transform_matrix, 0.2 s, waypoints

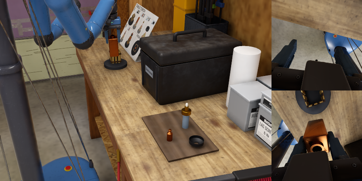R 422 161 193, 5 5 -100, 96 -27 3, 54. L 280 422 122, 1 1 -100, 0 -100 -1, 94. Base. Camera -49 -1381 728, 32 82 -47, 93 -37 -1
right matrix: 0.271 0.961 0.048 0.422 0.961 -0.273 0.045 0.161 0.057 0.033 -0.998 0.193; gripper: 0.054
left matrix: 1.000 -0.002 0.013 0.280 -0.002 -1.000 0.015 0.422 0.013 -0.015 -1.000 0.122; gripper: 0.094
base: 0.000 0.000 0.000

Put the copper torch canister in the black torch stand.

right matrix: 0.205 0.979 0.005 0.440 0.979 -0.205 0.000 0.211 0.002 0.005 -1.000 0.196; gripper: 0.044
left matrix: 1.000 -0.002 0.013 0.281 -0.002 -1.000 0.013 0.422 0.013 -0.013 -1.000 0.122
